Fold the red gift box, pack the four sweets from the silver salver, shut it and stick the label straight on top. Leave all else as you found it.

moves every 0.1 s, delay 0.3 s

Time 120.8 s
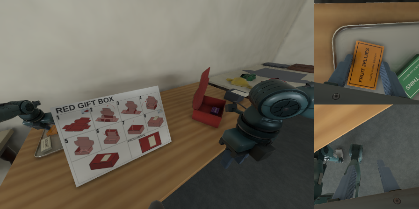C532 R558580297500600500596500526039e627521268 L353613368489591539597501526051e379543277

L500482500
L500484499
L500488500
L500493500
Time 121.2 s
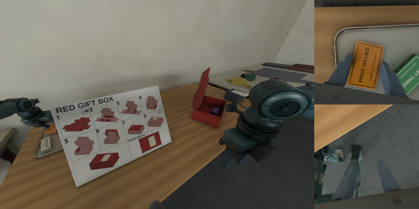C532 R558580297500600500596500526039e627521268 L353608368489591539597501526051e379541276

hold
hold
hold
hold
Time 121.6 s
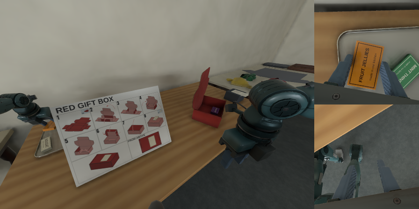C532 R558580297500600500596500526039e627521268 L353604368489591539597501526051e378540275

hold
L500500501
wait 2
L500500500
hold
L500499500
L500492500
L500483500
L500474499
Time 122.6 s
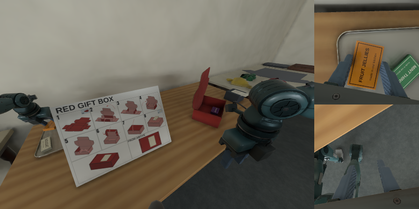C532 R558580297500600500596500526039e627521268 L353604368489591539597501526051e378540275

L500470500
L500474500
L501481500
L500490500
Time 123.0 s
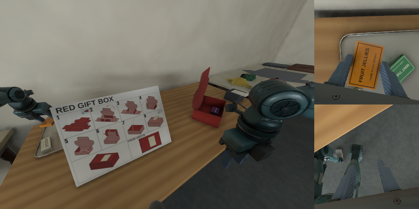C532 R558580297500600500596500526039e627521268 L353594368489591539597501526051e378537274

L500497500
hold
hold
hold
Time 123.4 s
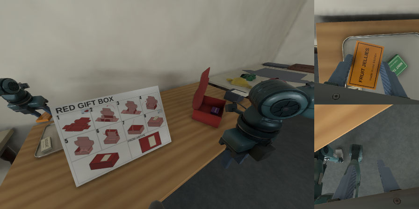C532 R558580297500600500596500526039e627521268 L353589368489591539597501526051e378535274

B500499501
B500496504
B501492508
B501489512
B501486516
B501483519
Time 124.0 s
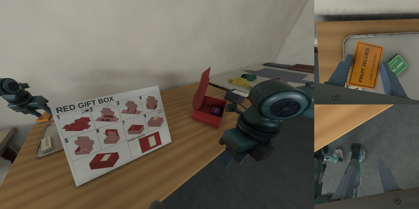C532 R558580297500600500596500526039e627521268 L354589368489591539597501526051e378535274

B501480522
B502478525
B502475527
B502473530
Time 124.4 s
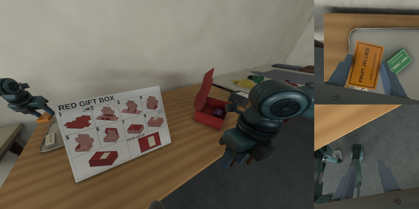C532 R558580297500600500596500526039e626521267 L353589368489591539597501526051e377535275

B502471532
B503469535
B503467537
B503465538
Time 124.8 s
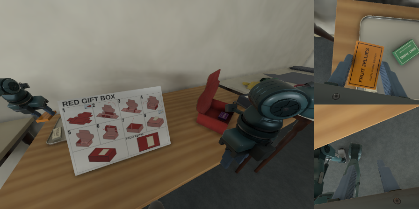C532 R558580297500600500596500526039e627521268 L353589368489591539597501526051e378535274

B503464539
B503463541
B504463542
B504462542
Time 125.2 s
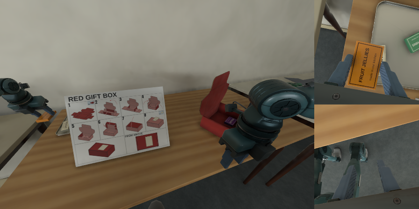C532 R558580297500600500596500526039e627521268 L353589368489591539597501526051e378535274

B504462543
B503461543
B503462543
B504462542
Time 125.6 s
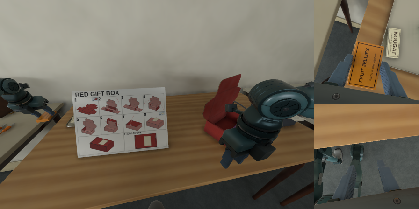C532 R558580297500600500596500526039e627521268 L353589368489591539597501526051e378535274

B504463541
B503464540
B503466538
B503467536
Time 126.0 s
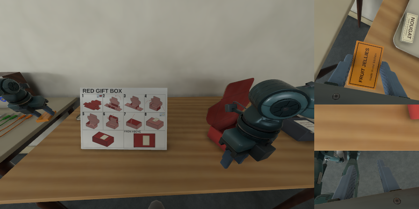C532 R558580297500600500596500526039e627521268 L353589368489591539597501526051e378535274

B503468535
B502470533
B502473531
B502475528
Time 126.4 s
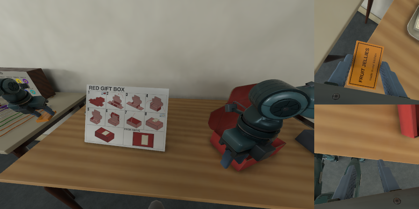C532 R558580297500600500596500526039e626521266 L353589368489591539597501526051e377535275

B502478525
B501480522
B501483519
B501486516
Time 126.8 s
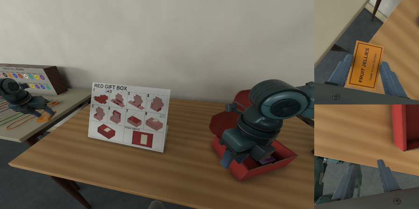C532 R558580297500600500596500526039e627521268 L353589368489591539597501526051e378535274

B501489512
B501492509
B500495505
hold
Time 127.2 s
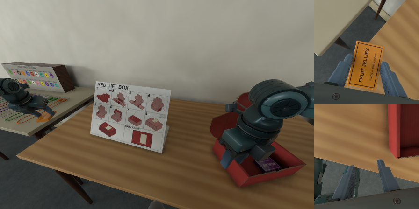C532 R558580297500600500596500526039e627521268 L353589368489591539597501526051e378535274

B499498500
B498495500
B497491500
B496488500
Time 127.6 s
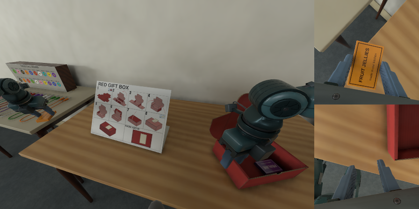C532 R558580297500600500596500526039e627521268 L353589368489591539597501526051e378535274

B495485500
B493481500
B492478500
B491476500
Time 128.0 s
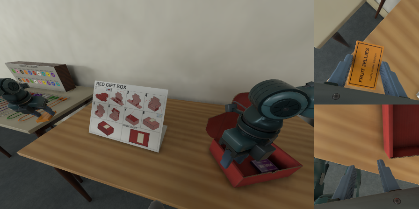C532 R558580297500600500596500526039e627521268 L353589368489591539597501526051e378535274

L500500500 B490473500
B489471500
B488469500
B488467500
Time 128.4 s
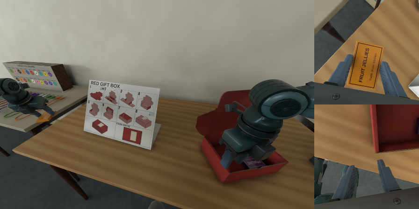C532 R558580297500600500596500526039e627521268 L354589368489591539597501526051e378535274

B487465500
B487464500
B486463500
B486462500
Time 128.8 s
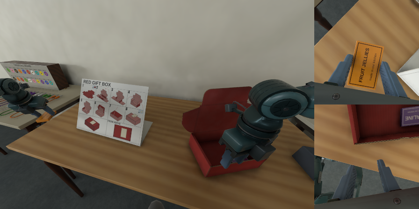C532 R558580297500600500596500526039e627521268 L353589368489591539597501526051e378535274

B486462500
B486462499
B486462499
B486462500
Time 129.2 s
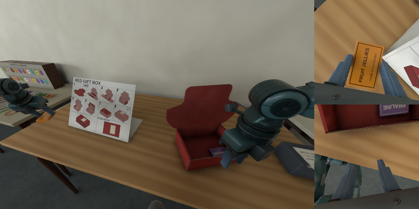C532 R558580297500600500596500526039e627521268 L353589368489591539597501526051e378535274

B487463500
B487465500
L500500500500500499500 B487467500
B488468500
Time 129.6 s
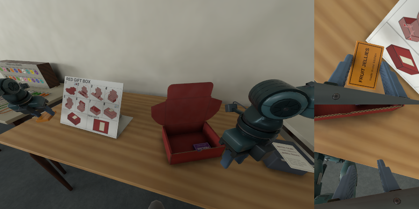C532 R558580297500600500596500526039e627521268 L353589368489591539597501526051e378535274

B489470500
B490472500
B491475500
B492478500
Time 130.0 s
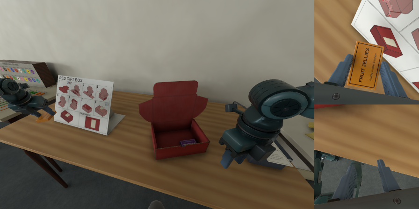C532 R558580297500600500596500526039e627521268 L353589368490591539597500526051e378536274

B493481500
B494484500
B495487500
B496490500
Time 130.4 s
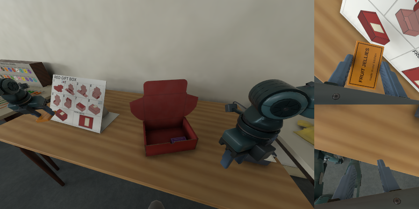C532 R558580297500600500596500526039e627521268 L353589368490591539597500526051e378535274

B498494500
B499497500
hold
hold
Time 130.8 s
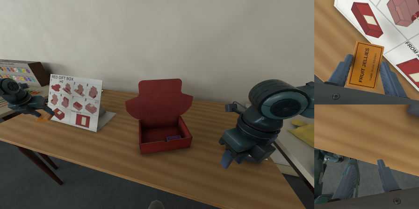C532 R558580297500600500596500526039e627521268 L353589368490591539597500526051e378536274

L514500497500505500500
L529500493499510500500
L542499489499514501500
L552499488499517500500
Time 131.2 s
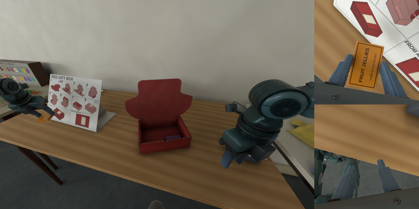C532 R558580297500600500596500526039e627521268 L356589368491591539597500523051e377536273

L560499486499520500500
L564499484499522500500e496497490
L566500483498522500500
L566500484498522500500
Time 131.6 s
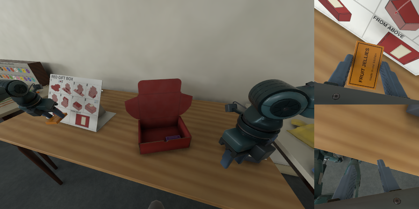C532 R558580297500600500596500526039e627521268 L378589362500592539600501498051e374536266

L566500484498522501500
L566500483498522501500
L567500483498523500500e507493514
L566500483499523500500e509491517
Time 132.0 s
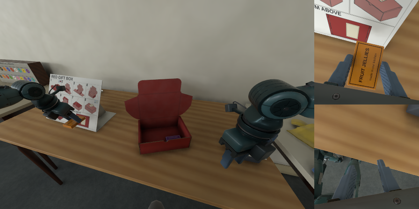C532 R558580297500600500596500526039e627521268 L403589356510593536595502469051e373535264

L566499483499522500500e512491521
L566500483498522500500e516491526
L565500483498522500500
L565500483499522500500
